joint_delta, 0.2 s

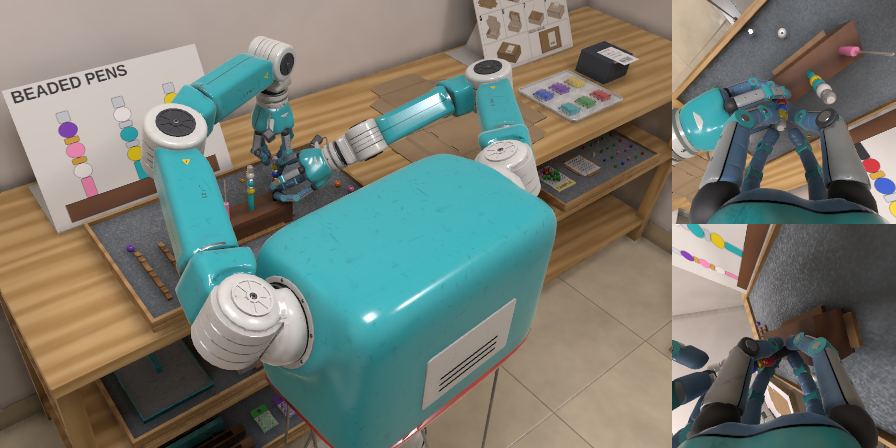R joints 76 66 -81 129 36 -29 -80, 459 -84 100, 48 69 -54, -80 9 -59, 11, tips 0 -10 123, 11 0 123, 0 14 124, -13 0 123. L joints 111 13 -76 62 -74 92 167, 462 -79 179, 0 -1 -100, -8 100 -1, 20, tips 0 17 123, 16 0 123, 0 -17 123, -17 0 123. Torso joints 337. Base. Camera -418 564 930, 56 -52 -65, -65 -76 6

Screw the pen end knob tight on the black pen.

R499499501500498500501489t500507496i489502495m501488494r510502494 L500499501498502502500501t500500500i500500500m500500500r500500500 B500500500
